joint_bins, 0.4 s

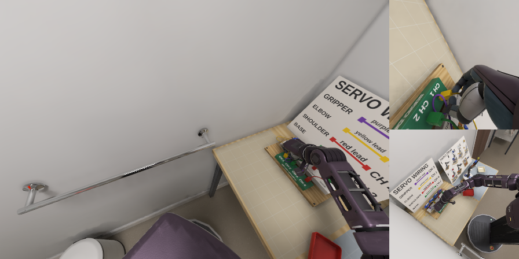R joints 53 24 -63 74 52 -48 -29, 613 -41 875, 34 -16 -93, 43 90 0, 0, tips 14 30 91, 16 47 90, 5 36 62, -8 34 55, -18 33 49. Torso joints 715. Base. Camera 105 50 1431, 46 42 -78, 67 -74 0

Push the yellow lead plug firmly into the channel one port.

127 128 128 128 128 128 128 0 128 128 128 128 129 128 128 128 128 129 127 128 128 128 128 128 128 128 128
